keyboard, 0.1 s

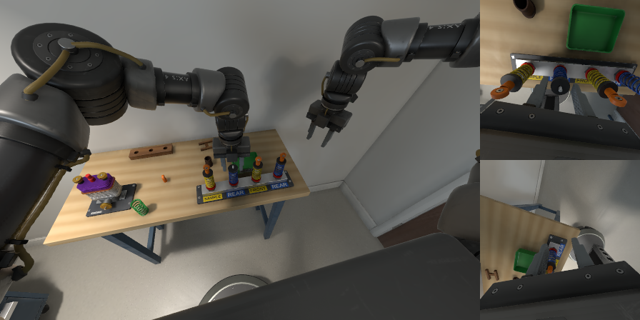R 267 387 437, 0 100 0, 69 0 -72, 45. L -25 455 369, 0 100 0, 100 0 6, 46. Base. Camera 584, 0 75 66, 100 0 0

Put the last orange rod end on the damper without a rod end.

L> r17
